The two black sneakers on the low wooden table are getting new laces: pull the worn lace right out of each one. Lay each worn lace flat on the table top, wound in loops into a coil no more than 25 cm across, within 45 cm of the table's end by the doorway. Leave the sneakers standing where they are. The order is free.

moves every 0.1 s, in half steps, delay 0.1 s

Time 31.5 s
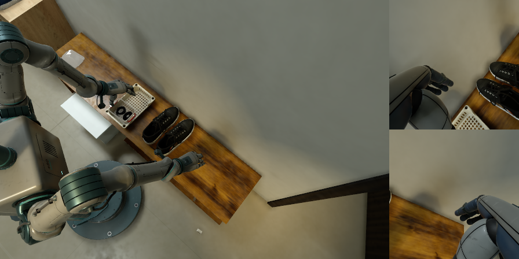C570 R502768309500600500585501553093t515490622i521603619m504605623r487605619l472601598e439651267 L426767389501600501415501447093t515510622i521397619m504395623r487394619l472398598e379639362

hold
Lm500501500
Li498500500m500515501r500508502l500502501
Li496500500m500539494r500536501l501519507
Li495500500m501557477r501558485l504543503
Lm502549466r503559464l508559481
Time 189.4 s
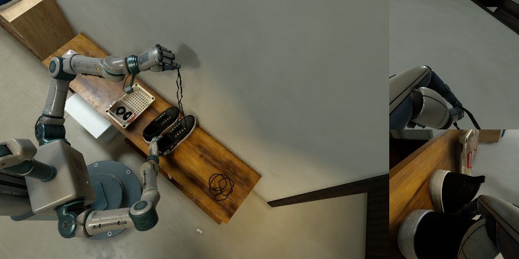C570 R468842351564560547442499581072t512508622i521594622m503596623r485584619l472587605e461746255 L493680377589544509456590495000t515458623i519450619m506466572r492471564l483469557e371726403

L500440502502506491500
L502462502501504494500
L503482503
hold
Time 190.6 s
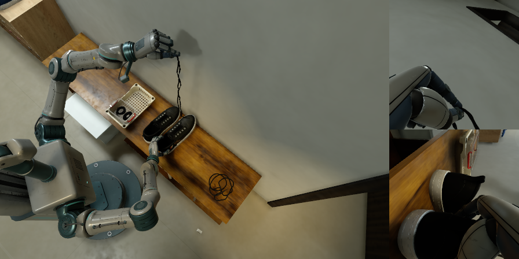C570 R468842351564560547442499581072t512508622i521594622m503596623r485584619l472587605e461746255 L493665377592538505462593498000t515458623i519450619m506466572r492471564l483469557e373722398

hold
hold
hold
hold
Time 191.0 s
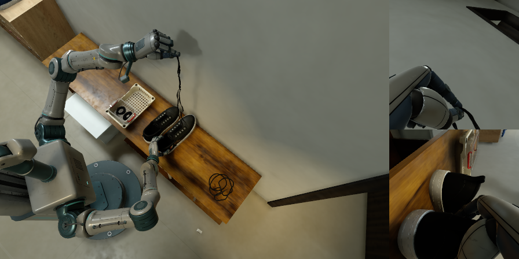C570 R468842351564560547442499581072t512508622i521594622m503596623r485584619l472587605e461746255 L493665377592538505462593498000t515458623i519450619m506466572r492471564l483469557e373722398

hold
hold
hold
hold
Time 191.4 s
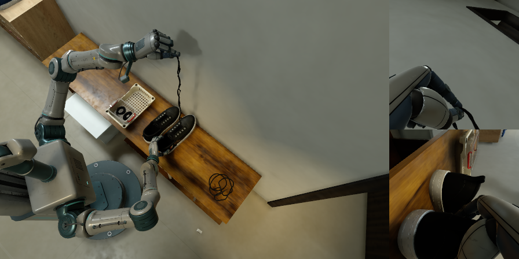C570 R468842351564560547442499581072t512508622i521594622m503596623r485584619l472587605e461746255 L493665377593538505462593498000t515458623i519450619m506466572r492471564l483469557e373722398

hold
hold
hold
hold
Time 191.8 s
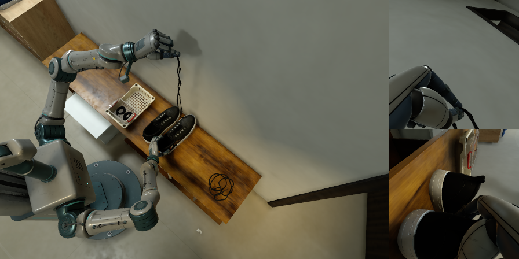C570 R468842351564560547442499581072t512508622i521594622m503596623r485584619l472587605e461746255 L493665377593538505462593498000t515458623i519450619m506466572r492471564l483469557e373722398

hold
hold
hold
hold
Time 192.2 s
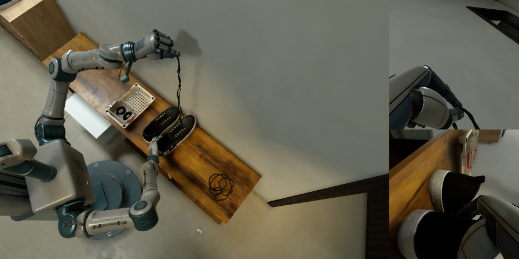C570 R468842351564560547442499581072t512508622i521594622m503596623r485584619l472587605e461746255 L493665377593538505462593498000t515458623i519450619m506466572r492471564l483469557e373722398

hold
hold
hold
hold
